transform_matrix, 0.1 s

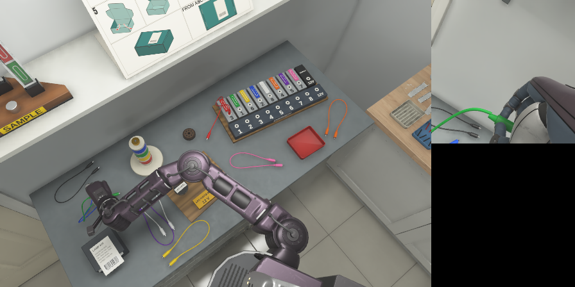R 677 -61 250, 43 -2 -90, 78 -48 39, 1, tips 15 29 90, 15 47 92, 6 38 53, -8 36 47, -18 35 43. Base. Camera 175 27 1261, 19 -38 -91, -91 -41 -2
matrix: 0.443 0.785 0.433 0.677 0.876 -0.482 -0.023 -0.061 0.191 0.389 -0.901 0.250; gripper: 0.001; thumb: 0.015 0.029 0.090; index: 0.015 0.047 0.092; middle: 0.006 0.038 0.053; ring: -0.008 0.036 0.047; little: -0.018 0.035 0.043
base: 0.000 0.000 0.000

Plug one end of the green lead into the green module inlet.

matrix: 0.422 0.749 0.511 0.673 0.897 -0.426 -0.115 -0.051 0.131 0.507 -0.852 0.329; gripper: 0.000; thumb: 0.019 0.053 0.073; index: 0.022 0.025 0.073; middle: 0.005 0.038 0.053
